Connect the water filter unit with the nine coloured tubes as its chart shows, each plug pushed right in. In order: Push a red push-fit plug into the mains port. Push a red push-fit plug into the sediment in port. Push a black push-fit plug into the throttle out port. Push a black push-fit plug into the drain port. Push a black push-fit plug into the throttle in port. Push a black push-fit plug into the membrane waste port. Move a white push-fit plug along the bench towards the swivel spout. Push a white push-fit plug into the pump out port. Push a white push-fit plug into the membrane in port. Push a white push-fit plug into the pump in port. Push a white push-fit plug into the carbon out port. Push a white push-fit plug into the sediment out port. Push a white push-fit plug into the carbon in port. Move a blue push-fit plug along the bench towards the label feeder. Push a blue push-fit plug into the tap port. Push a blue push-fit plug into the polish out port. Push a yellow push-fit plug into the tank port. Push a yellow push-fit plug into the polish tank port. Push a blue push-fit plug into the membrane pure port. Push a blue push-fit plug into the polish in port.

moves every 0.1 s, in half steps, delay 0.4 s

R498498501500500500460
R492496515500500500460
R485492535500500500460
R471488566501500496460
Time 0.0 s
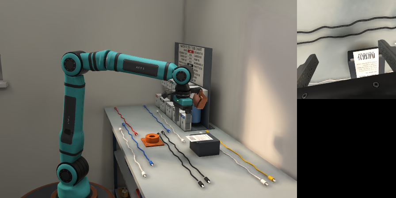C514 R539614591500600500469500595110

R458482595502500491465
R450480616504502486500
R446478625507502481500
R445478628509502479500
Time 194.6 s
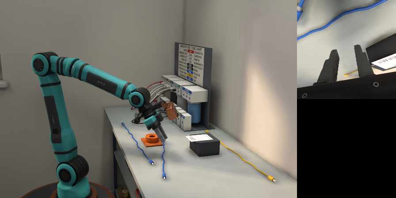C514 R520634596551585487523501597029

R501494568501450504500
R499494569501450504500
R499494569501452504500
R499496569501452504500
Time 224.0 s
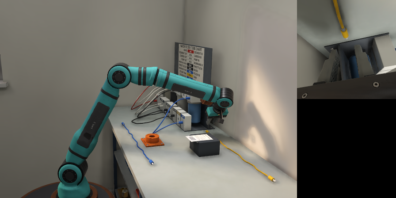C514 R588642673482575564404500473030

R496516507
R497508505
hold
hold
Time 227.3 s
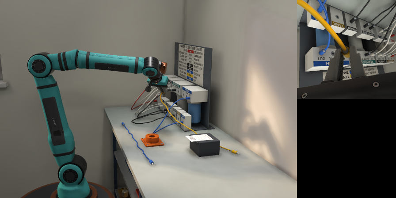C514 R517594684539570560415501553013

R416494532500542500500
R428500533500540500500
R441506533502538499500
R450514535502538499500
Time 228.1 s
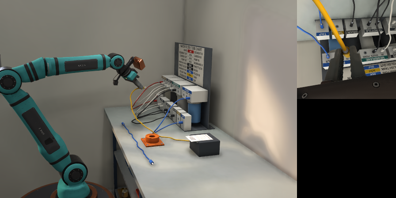C514 R488592694563570533453501588013

R576600532501520498500
R588602525
R594600515
R596600508
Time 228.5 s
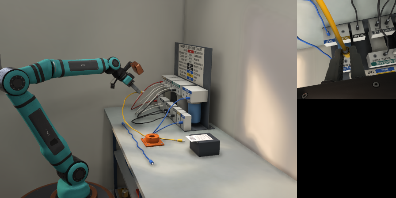C514 R489603702569570518474501596013

R597598506500498500500
R601596503500496500500
R604592501500494500500
R604584501499494498500
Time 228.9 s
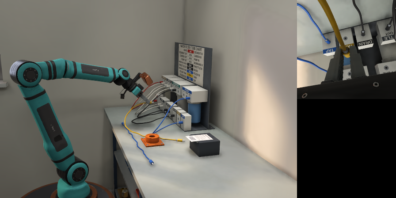C514 R505621706570570515478501598013

R599570503
R589552506499496498500
R568532506
R549516505
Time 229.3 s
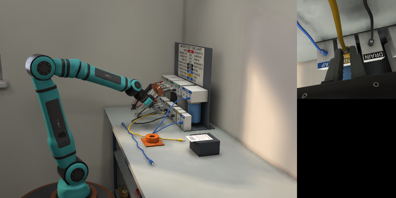C514 R522637707569570517475501597013

R526506503
hold
hold
hold
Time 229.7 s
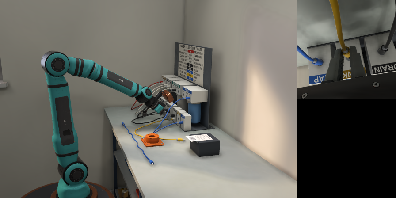C514 R535645708569570518474501596013

hold
hold
R499498498
hold
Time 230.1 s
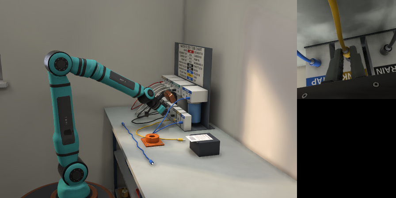C514 R537645708569570518474501596013

hold
R499496498
hold
R500496500
R505494503
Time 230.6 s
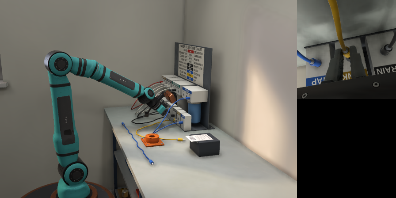C514 R537645708569570518474501596013

R510494506500502500500
R514494504
R513496502
R513498502
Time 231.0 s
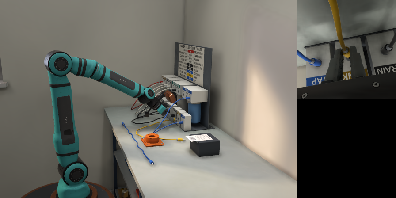C514 R537645708569570518474501596013

R513498502
R516496504
R520496503
R522498504
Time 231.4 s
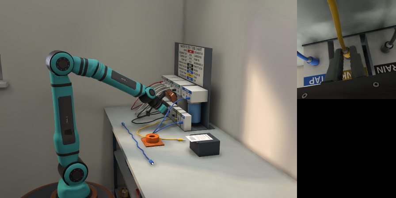C514 R539644709569570517475501597013

R520498503
R520498505501500498500
R520498505
R515498502
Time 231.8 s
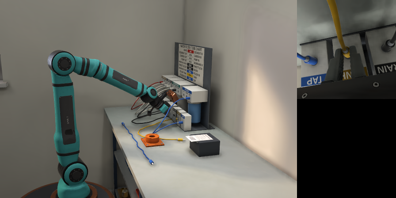C514 R542644710569570517474501597013

hold
hold
R506498500
R501498498501500496516
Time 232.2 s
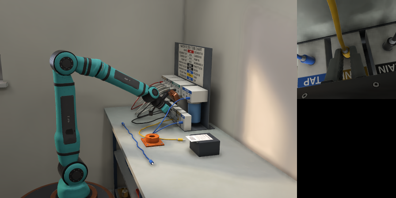C514 R543644710569571517474501597013

hold
R499498498
hold
R493490498
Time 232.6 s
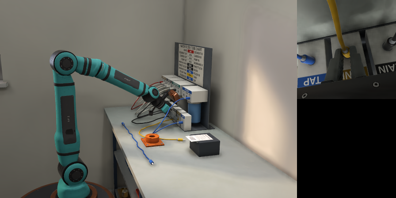C514 R543644710569570518474501597019

R485474498
R475450499500502500500
R457418502501504502500
R441394506501508504500
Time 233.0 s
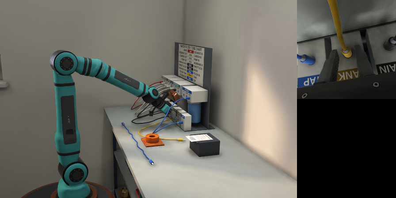C514 R544644710570569518474501597029

R434380510499510504500
R432376511500514506500
R440374500498516509500
R451374483498520513500
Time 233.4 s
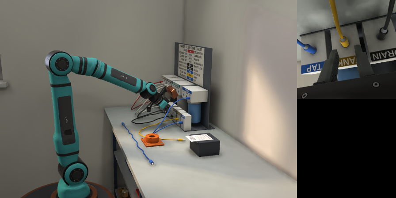C514 R538633710570570516476501597029

R473388448499520519500
R496412414498520523500
R513444384498520523500
R523474369498518523500
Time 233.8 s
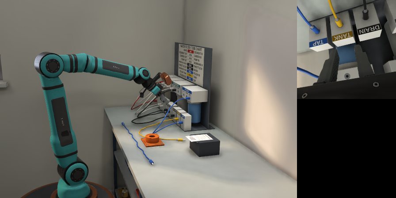C514 R527612711567573509485501599029

R525502362500516521500
R527522361500514521500
R526542366501512518500
R525560370501512518500
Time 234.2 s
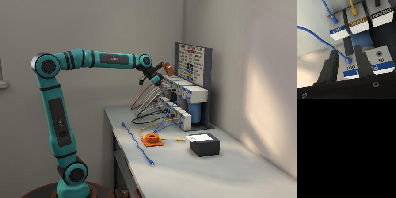C514 R528601694558582502496500600029

R524578379501512516500
R522590388500510515500
R519602399499508513500
R516608410499506511500
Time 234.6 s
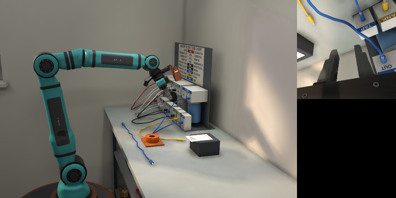C514 R533607672548588499503499600029

R512606426498504509500
R509598443500504506500
R504578463499502504500
R502556479
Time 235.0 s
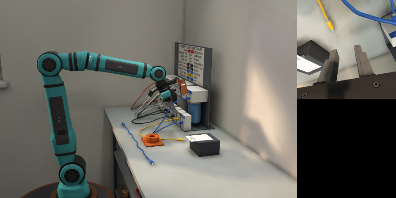C514 R537623655540591497508499600029

R499532490
hold
hold
hold
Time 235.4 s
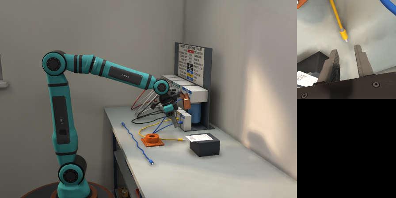C514 R538638647537593497510500600029

hold
R500508500500498494500
R500516500499496488500
R504524499498494478500
R508528500498492471500
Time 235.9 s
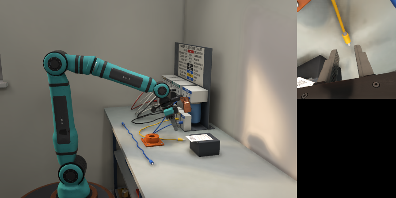C514 R538639647537593496510500600029

R512540499498492470500
R516548499498492471500
R516548499
R515542500499498490500
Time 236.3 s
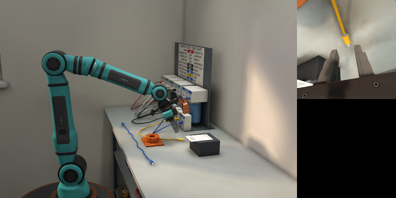C514 R539643647547588497507500600029

R512532499
R508522500
R504512499
hold
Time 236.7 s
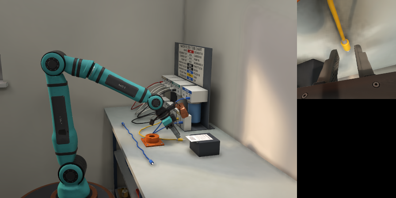C514 R542651647557582498503500600029

hold
hold
R498498501500500500471
hold
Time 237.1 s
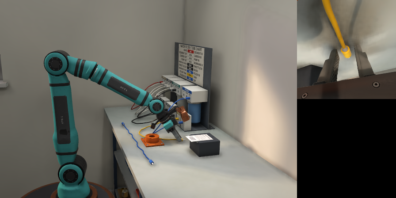C514 R544654646558582498504500600029

hold
hold
hold
hold
R496476501
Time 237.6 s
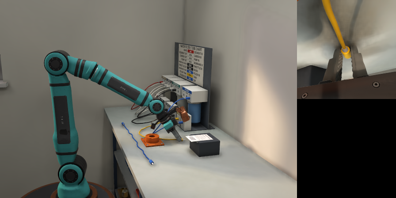C514 R544654646558582498504500600014

R495448504
R489412512499498498500
R483384519499496498500
R477370527
R471366535501494498500
R463370544502494499500
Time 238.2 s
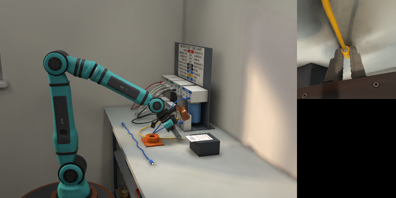C514 R543650647558582498504500600013

R457374552501492498500
R449382560499490498500
R443390570499490498500
R438402580501488498500
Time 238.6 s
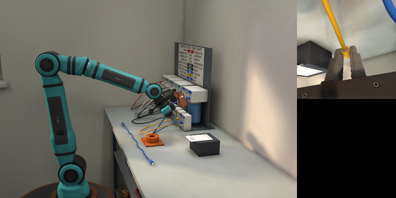C514 R539629652559581499501500600013

R434412589501486498500
R428430597501484498500
R427448608501484498500
R430470618501482498500
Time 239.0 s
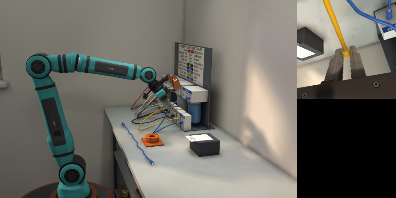C514 R531609662560580502496501600013

R442488625501480498500
R475510624503482497500
R514526616503484497500
R564538592502488499500
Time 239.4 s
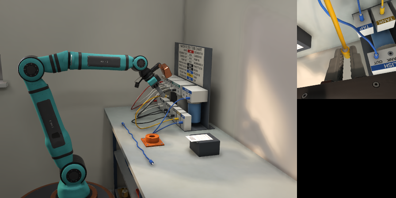C514 R519598679561579507487501599013

R600540565502492499500
R624538540
R627534524502498499500
R619526516
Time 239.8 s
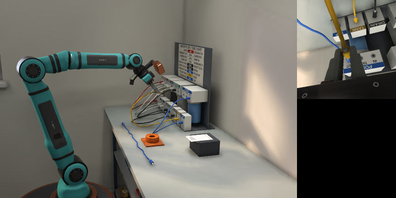C514 R516600699561578514478501597013

R601520513
R576512510
R550508509
R526502505
